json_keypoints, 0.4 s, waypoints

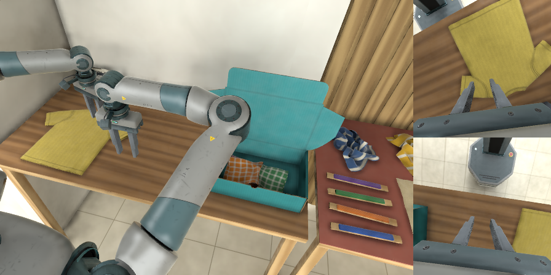R 494 -42 145, 0 0 -100, 0 100 0, 46. L 674 177 98, 0 0 -100, 30 95 0, 45. Base. Camera -55 -429 840, 70 15 -70, 24 -97 3
{"right": {"points": [494.7, -41.9, 265.2, 494.2, -75.6, 145.3, 494.3, -9.2, 145.0]}, "left": {"points": [674.8, 176.8, 217.8, 684.3, 208.3, 97.8, 664.6, 146.1, 97.7]}, "base": [0.0, 0.0, 0.000]}

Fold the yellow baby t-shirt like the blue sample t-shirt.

{"right": {"points": [477.6, 80.4, 224.4, 477.2, 46.9, 104.5, 478.5, 113.3, 104.3]}, "left": {"points": [691.9, 126.4, 199.7, 706.7, 155.7, 79.8, 676.6, 97.9, 79.7]}, "base": [0.1, -0.2, 0.000]}
